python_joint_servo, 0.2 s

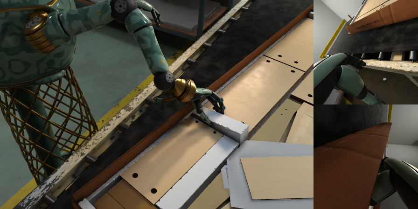R joints 111 3 -38 88 -41 46 -2, 522 -371 81, 42 -54 -73, 80 60 2, 41, tips 12 12 104, 18 65 105, 3 65 105. L joints 143 11 45 121 84 52 -68, 394 64 164, 0 0 -100, -99 -15 0, 81, tips 13 10 103, 18 -89 104, 3 -89 105. Torso joints 657. Camera 240 -940 688, 14 73 -67, 98 -20 -1
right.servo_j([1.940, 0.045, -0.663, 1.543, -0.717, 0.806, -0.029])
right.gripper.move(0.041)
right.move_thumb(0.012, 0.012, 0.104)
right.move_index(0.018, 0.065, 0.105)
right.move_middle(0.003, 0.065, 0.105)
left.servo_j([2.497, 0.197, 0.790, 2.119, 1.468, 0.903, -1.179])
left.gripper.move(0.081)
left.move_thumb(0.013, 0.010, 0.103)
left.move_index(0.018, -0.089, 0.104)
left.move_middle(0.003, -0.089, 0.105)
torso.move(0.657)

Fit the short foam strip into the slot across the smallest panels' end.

right.servo_j([1.929, 0.047, -0.660, 1.536, -0.708, 0.807, -0.035])
right.gripper.move(0.025)
right.move_thumb(0.012, 0.021, 0.103)
right.move_index(0.019, 0.060, 0.105)
right.move_middle(0.003, 0.062, 0.105)
